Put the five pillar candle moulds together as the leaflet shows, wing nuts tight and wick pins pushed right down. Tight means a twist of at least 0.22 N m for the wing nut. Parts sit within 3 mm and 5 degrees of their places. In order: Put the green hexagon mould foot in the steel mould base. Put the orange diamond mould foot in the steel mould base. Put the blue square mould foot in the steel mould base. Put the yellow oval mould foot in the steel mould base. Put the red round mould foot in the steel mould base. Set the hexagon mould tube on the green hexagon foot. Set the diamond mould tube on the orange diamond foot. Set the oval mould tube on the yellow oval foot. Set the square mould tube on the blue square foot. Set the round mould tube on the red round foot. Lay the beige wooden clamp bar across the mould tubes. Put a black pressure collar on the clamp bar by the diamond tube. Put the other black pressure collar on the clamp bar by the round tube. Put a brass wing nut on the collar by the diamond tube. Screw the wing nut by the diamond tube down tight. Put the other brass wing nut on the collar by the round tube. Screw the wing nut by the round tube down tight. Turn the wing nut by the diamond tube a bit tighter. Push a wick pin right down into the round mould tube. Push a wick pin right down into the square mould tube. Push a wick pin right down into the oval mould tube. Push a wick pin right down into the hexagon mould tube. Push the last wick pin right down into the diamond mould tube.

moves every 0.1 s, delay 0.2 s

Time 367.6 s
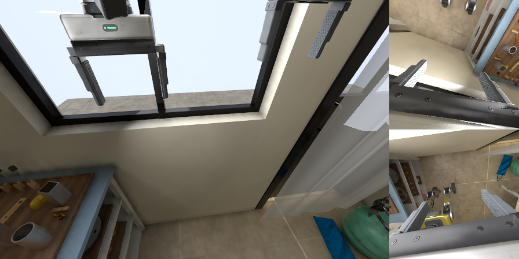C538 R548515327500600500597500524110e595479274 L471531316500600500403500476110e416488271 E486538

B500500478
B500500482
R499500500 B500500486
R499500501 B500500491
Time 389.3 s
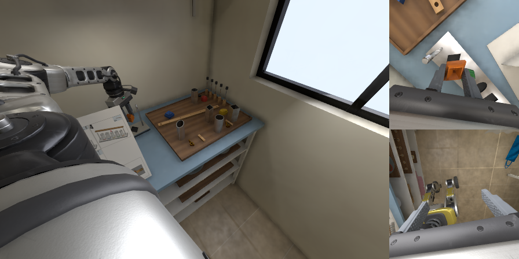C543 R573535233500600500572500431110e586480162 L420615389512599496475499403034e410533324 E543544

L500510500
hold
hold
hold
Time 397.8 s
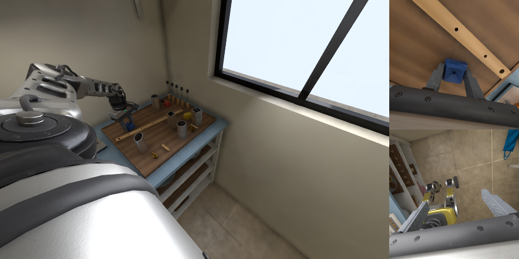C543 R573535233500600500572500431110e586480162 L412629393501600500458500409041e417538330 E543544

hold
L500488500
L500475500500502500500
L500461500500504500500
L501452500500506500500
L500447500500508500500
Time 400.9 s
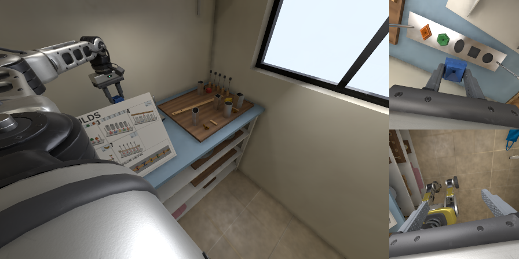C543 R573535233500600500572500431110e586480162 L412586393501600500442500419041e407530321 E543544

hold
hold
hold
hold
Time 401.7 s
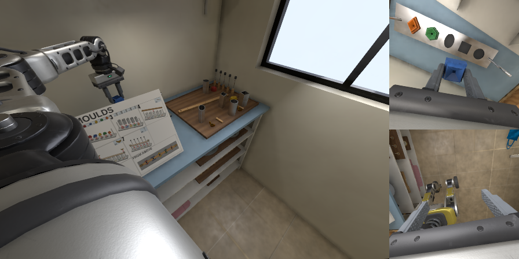C543 R573535233500600500572500431110e586480162 L412586393500600500442500419041e406530321 E543544

L498519491500502500500
L497530486500505500500
L497539483500507500500
L497543482500508500500
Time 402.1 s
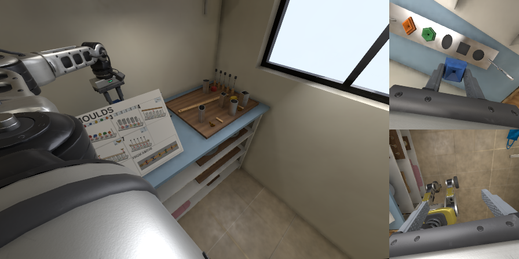C543 R573535233500600500572500431110e586480162 L412594389500600500439500421041e404530318 E543544

L497543483500508500500
L498540487500507500500
L499536493500506500500
L499526498
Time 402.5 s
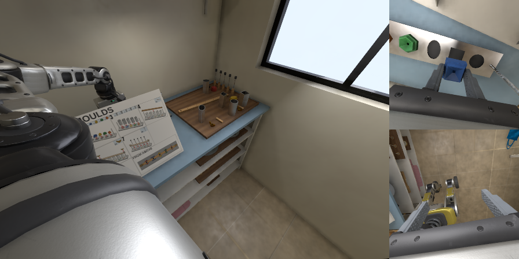C543 R573535233500600500572500431110e586480162 L410613382500600499430499428041e403530317 E543544

L500517500
L500508500
hold
hold
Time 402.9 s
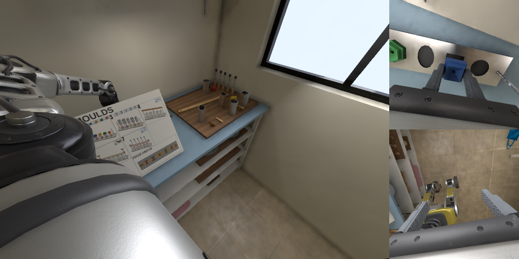C543 R573535233500600500572500431110e586480162 L410622381500600499428499430041e405531319 E543544

hold
L501506500501500500500
L501513500
L501513500
L501510500
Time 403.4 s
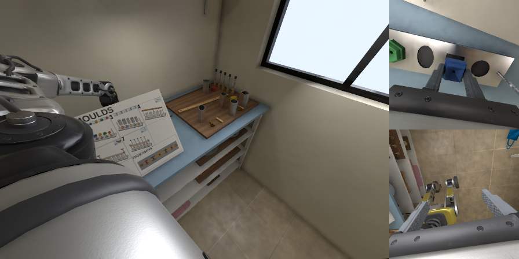C543 R573535233500600500572500431110e586480162 L410623381500600500428500430041e406531320 E543544

L500508499
L500506499
L500503500
hold
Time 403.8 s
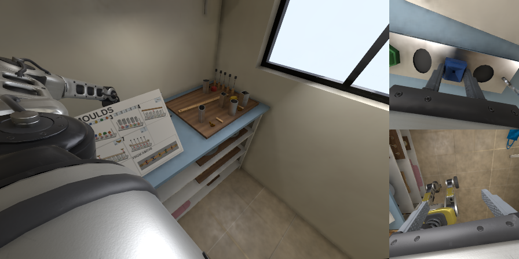C543 R573535233500600500572500431110e586480162 L410628381500600500428500430041e407532322 E543544

hold
L500500500500500500510
hold
hold
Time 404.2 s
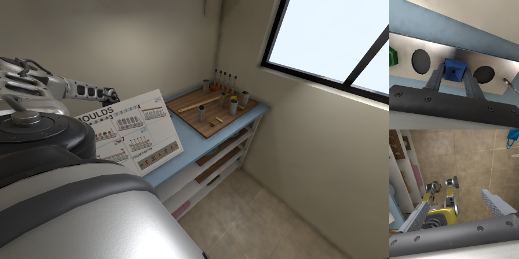C543 R573535233500600500572500431110e586480162 L410628381500600500428500430042e407532322 E543544

hold
L501499500
L500490500
L500478500500500500504
L500464500
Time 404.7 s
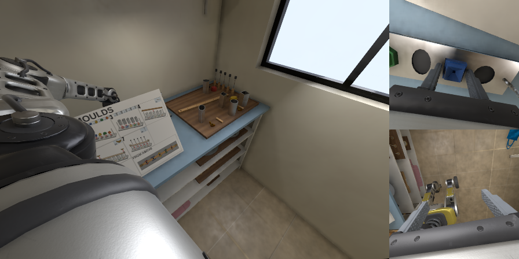C543 R573535233500600500572500431110e586480162 L411627381500600500428500430051e406532321 E543544

L500455500e484494481
L500451500
L500451500500500500500
L499454500
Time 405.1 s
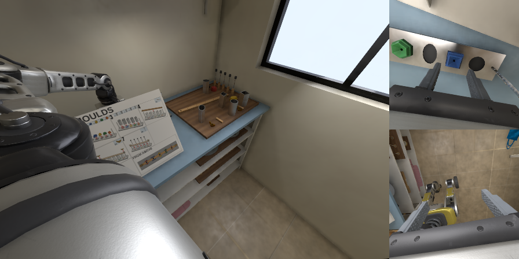C543 R573535233500600500572500431110e586480162 L411608381500600501428500430055e401529314 E543544

L500460500
L500471500
L500481500
L500491500
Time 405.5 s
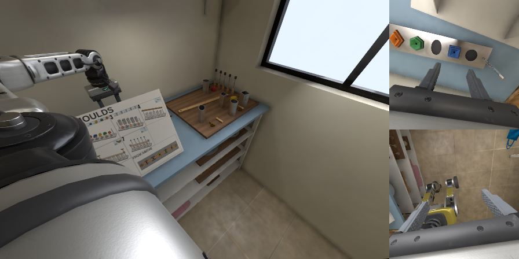C543 R573535233500600500572500431110e586480162 L410591381500600501428500430055e398527310 E543544

hold
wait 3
L501500501
hold
hold
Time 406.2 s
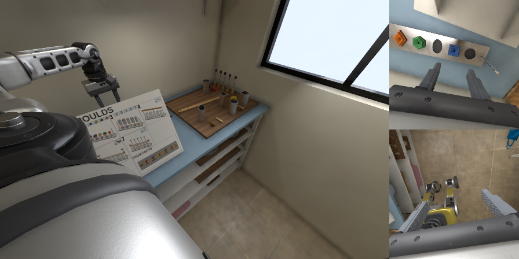C543 R573535233500600500572500431110e586480162 L410589381500600501428500430055e398527310 E543544

L500501500
hold
hold
B503500500
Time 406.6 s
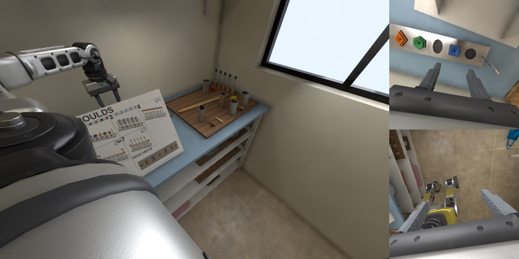C543 R573535233500600500572500431110e586480162 L411589382500600501428500430055e398527310 E543544

B510500500
B519500500
L501500501 B529500500
B538500500
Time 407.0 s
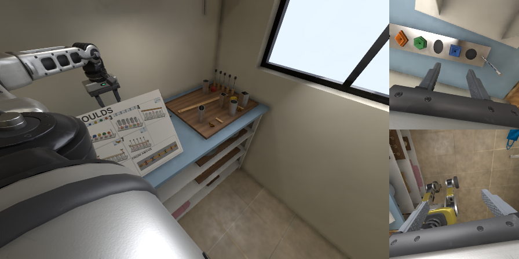C543 R573535233500600500572500431110e587480163 L411589382500600501428500430055e400527312 E543544

B547500500
B553500500
B559500501
B563500501
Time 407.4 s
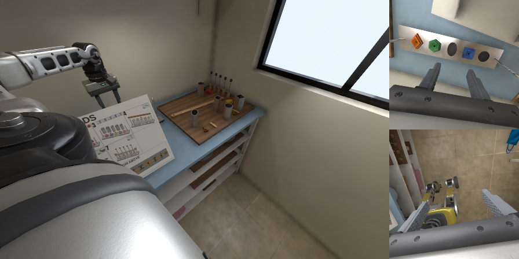C543 R573535233500600500572500431110e588480164 L411589382500600501428500430055e401527313 E543544

B566500500
B567500500
B567500500
B565500500
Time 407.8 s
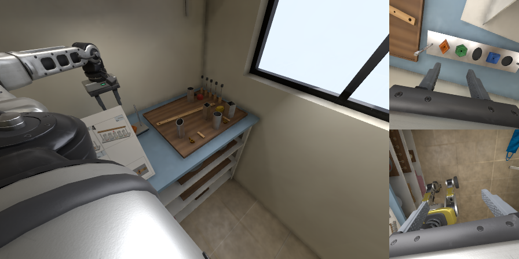C543 R573535233500600500572500431110e588480164 L411589381500600501428500430055e401527313 E543544

B562500500
B558500500
B552500500
B544500501
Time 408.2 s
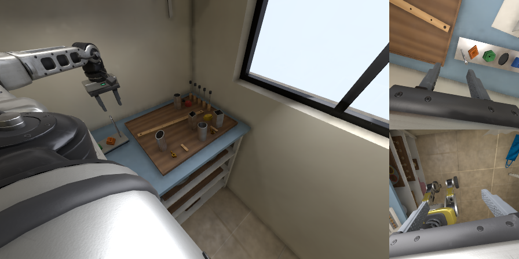C543 R573535233500600500572500431110e588480164 L411589381500600501428500430055e400527312 E543544

B535500501
B526500500
B517500500
B508500500
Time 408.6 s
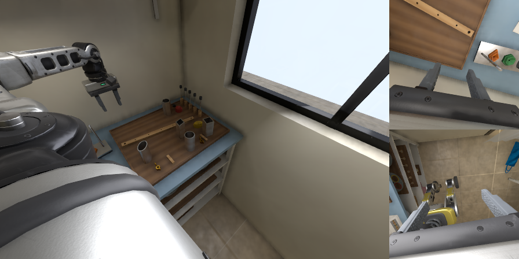C544 R573535233500600500572500431110e586480162 L411589381499600501428500430055e399527311 E543544

hold
hold
hold
hold
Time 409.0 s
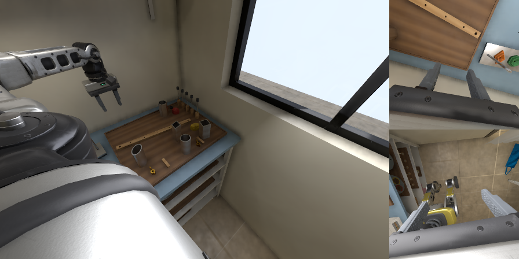C543 R573535233500600500572500431110e586480162 L411589381500600501428500430055e398527310 E543544

L512502502500498500500
L526503503499495499500
L540504504498491498500
L550505505498486498500
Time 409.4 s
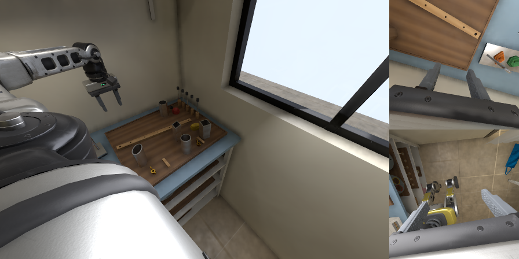C543 R573535233500600500572500431110e586480162 L414589382500600501430500429055e400527312 E543544

L554506506498483497500
L553506506498482496500
L550506506498482496500
L549505506498482496500
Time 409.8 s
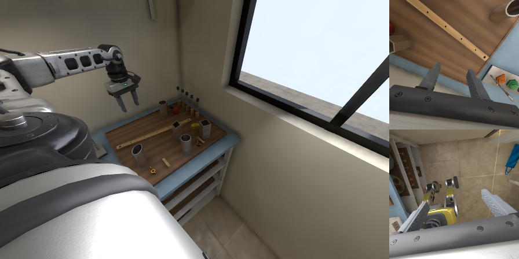C543 R573535233500600500572500431110e586480162 L436592384504600498447500415055e406530320 E543544

L548505506498481496500
L547505505499481495500
L547505505500482495500
L548505506500482496500
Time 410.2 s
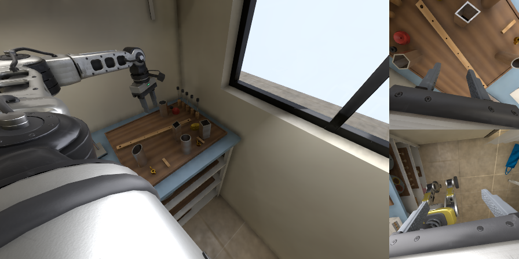C543 R573535233500600500572500431110e586480162 L457594386510599497472500404055e414532328 E543544

L549505507500482496500
L549506507500482495500
L551506507500482495500e525503515
L551506507500483496500
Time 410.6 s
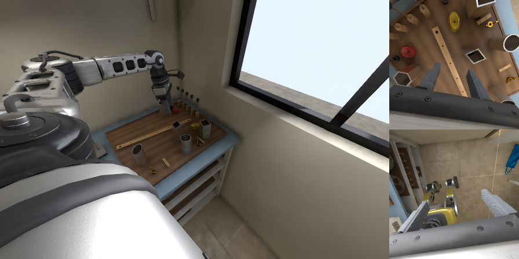C543 R573535233500600500572500431110e585480162 L478596389517598500499500400055e423536335 E543544

L546505507501486497500
L535508505501489497500
L520511503501493498500
L508514501
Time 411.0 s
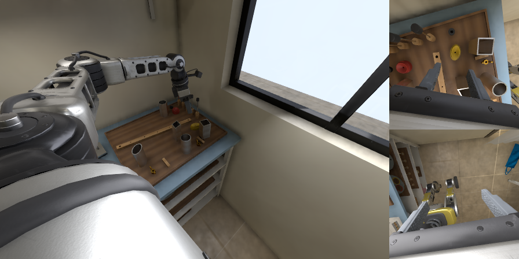C543 R573535233500600500572500431110e585480162 L499599391522597505522500403055e435537340 E543544

L502510500
hold
hold
hold
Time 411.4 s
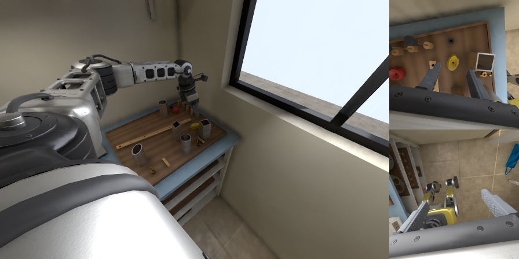C543 R573535233500600500572500431110e585480162 L503603392523597506527500404055e437538341 E543544

hold
L499499500
L498499499
hold
L500500500
hold
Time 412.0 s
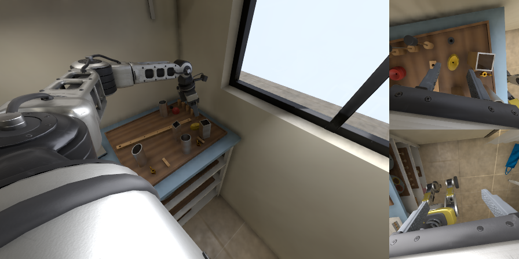C543 R573535233500600500572500431110e585480162 L502603391523597506526500404055e436538340 E543544

hold
L500510500
L501521500
L501533500
L501540499
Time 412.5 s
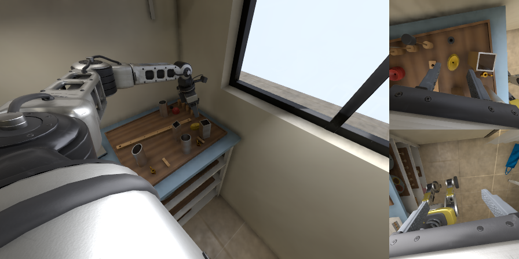C543 R573535233500600500572500431110e585480162 L503607391523597506526500404055e437540341 E543544

L501539499500501500500
L500531500
L500521500
L500514500
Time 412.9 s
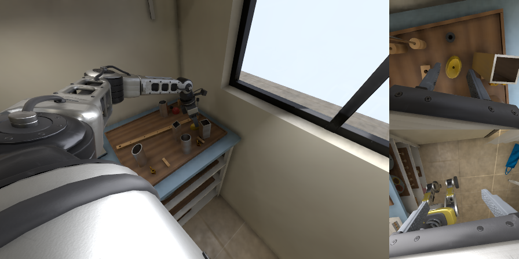C543 R573535233500600500572500431110e585480162 L503623391523597506526500403055e441546341 E543544

L500507500
hold
hold
L500500500500500500470
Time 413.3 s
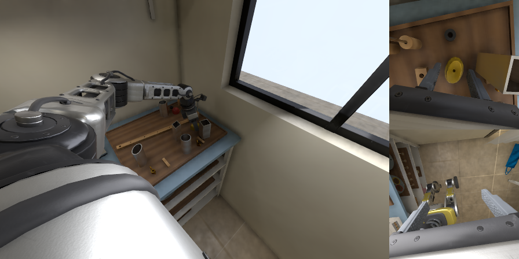C543 R573535233500600500572500431110e585480162 L503627391523597506526500403055e442547341 E543544

hold
hold
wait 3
L497489500500498500500
L493478499500496500500
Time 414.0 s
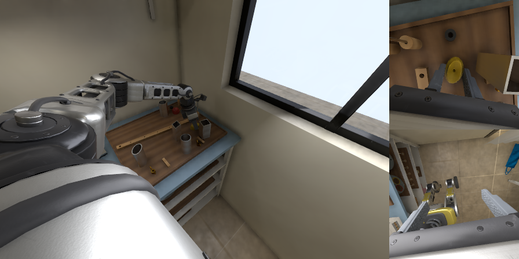C543 R573535233500600500572500431110e585480162 L503627391523597506526500403036e442547341 E543544

L484470498500491499500
L475468497500486500500
L472468497500483500500
L474471497499483500500
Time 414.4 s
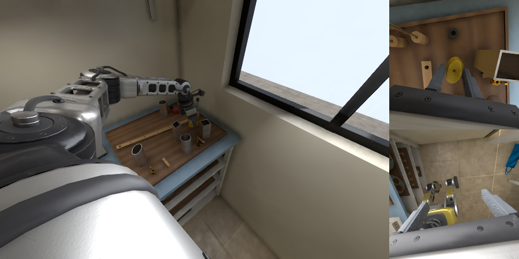C543 R573535233500600500572500431110e585480162 L498617391523597509535500406036e433541339 E543544

L475472498499483500500
L475473498500482500500
L476474497500482500500
L476474497500482500500
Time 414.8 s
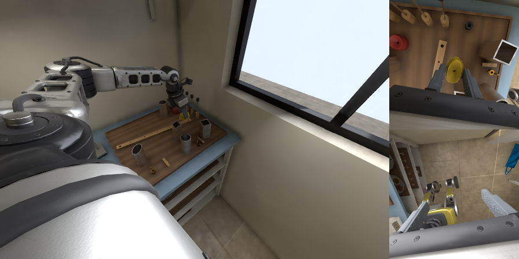C543 R573535233500600500572500431110e585480162 L486604390520597514559500419036e422536334 E543544

L476473498500482500500
L475473498499483500500
L475472497499483500500
L474472497500483500500
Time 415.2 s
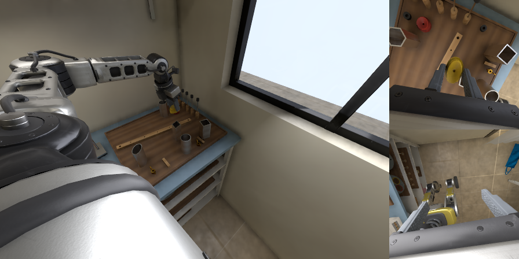C543 R573535233500600500572500431110e585480162 L475592389516597519579500438036e414532328 E543544

L473471497500484501500
L474472497500485501500
L481478497500490500500
L487486498500495500500
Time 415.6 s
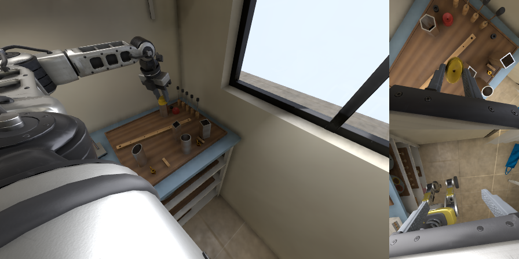C543 R573535233500600500572500431110e585480162 L464580388510597522592500460036e408530323 E543544

L494493500
hold
L500500500
hold
